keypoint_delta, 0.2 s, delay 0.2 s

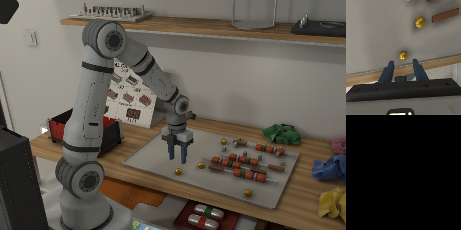R -2 702 1141, 0 100 1, 81 1 -59, 44. Base. Camera 1638, -1 42 91, 100 3 0

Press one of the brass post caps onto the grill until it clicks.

R501513502500501498500500498
